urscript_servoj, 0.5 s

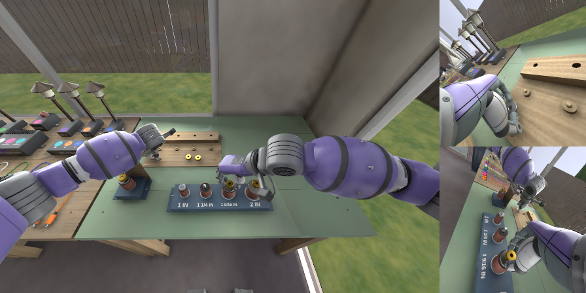R joints 80 48 -79 129 52 -58 23, 378 -32 100, 0 0 -100, 51 86 1, 21, tips 15 29 125, 24 64 125, 7 64 126, -10 43 56. L joints 73 43 -69 87 25 -87 100, 555 295 8, 0 0 -100, -57 -82 0, 14, tips 17 -26 107, 18 -66 108, 6 -44 63, -10 -42 56. Torso joints 462. Base. Head 0 48. Camera 151 0 527, 67 0 -74, 0 -100 0
servoj([1.4041, 0.8463, -1.3806, 2.2554, 0.9061, -1.0039, 0.3932]) # right
rq_move(200) # right
set_thumb([0.015, 0.029, 0.125]) # right
set_index([0.024, 0.064, 0.125]) # right
set_middle([0.007, 0.064, 0.126]) # right
set_ring([-0.010, 0.043, 0.056]) # right
servoj([1.2690, 0.7458, -1.2031, 1.5216, 0.4380, -1.5155, 1.7481]) # left
rq_move(217) # left
set_thumb([0.017, -0.026, 0.107]) # left
set_index([0.018, -0.066, 0.108]) # left
set_middle([0.006, -0.044, 0.063]) # left
set_ring([-0.010, -0.042, 0.056]) # left
set_torso([0.462])
set_base([0.000, 0.000, 0.0000])
set_head([-0.0009, 0.8371])

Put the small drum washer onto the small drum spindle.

servoj([1.4363, 0.8467, -1.3579, 2.2736, 0.9495, -1.0349, 0.3989]) # right
rq_move(171) # right
set_thumb([0.015, 0.025, 0.124]) # right
set_index([0.024, 0.069, 0.125]) # right
set_middle([0.007, 0.071, 0.126]) # right
set_ring([-0.010, 0.042, 0.061]) # right
servoj([1.2807, 0.8344, -1.1964, 1.8209, 0.4586, -1.5844, 1.6593]) # left
rq_move(255) # left
set_thumb([0.017, -0.029, 0.105]) # left
set_index([0.018, -0.062, 0.106]) # left
set_middle([0.006, -0.045, 0.063]) # left
